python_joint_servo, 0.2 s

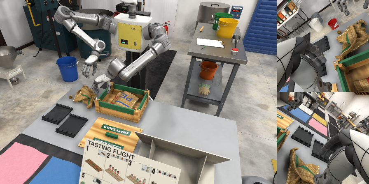R joints 105 53 -124 139 26 -80 137, 602 -122 189, 26 -4 -97, 95 -15 26, 50, tips 13 17 134, 25 83 135, 6 84 135, -12 85 131. L joints 94 42 -106 60 -29 49 112, 765 71 202, 1 0 -100, -20 98 0, 50, tips 13 -17 134, 25 -84 135, 6 -84 135, -12 -84 132. Torso joints 716. Base. Camera 1597 594 918, -76 -25 -60, -33 94 2
right.servo_j([1.832, 0.933, -2.157, 2.426, 0.447, -1.401, 2.389])
right.gripper.move(0.050)
right.move_thumb(0.013, 0.017, 0.134)
right.move_index(0.025, 0.083, 0.135)
right.move_middle(0.006, 0.084, 0.135)
right.move_ring(-0.012, 0.085, 0.131)
left.servo_j([1.646, 0.730, -1.847, 1.040, -0.510, 0.854, 1.959])
left.gripper.move(0.050)
left.move_thumb(0.013, -0.017, 0.134)
left.move_index(0.025, -0.084, 0.135)
left.move_middle(0.006, -0.084, 0.135)
left.move_ring(-0.012, -0.084, 0.132)
torso.move(0.716)
base.move(0.000, 0.000, 0.000)

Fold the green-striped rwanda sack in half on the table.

right.servo_j([1.847, 0.906, -2.147, 2.449, 0.470, -1.444, 2.405])
right.move_index(0.025, 0.084, 0.135)
left.servo_j([1.649, 0.764, -1.842, 1.047, -0.521, 0.836, 1.965])
base.move(-0.007, -0.049, 0.002)
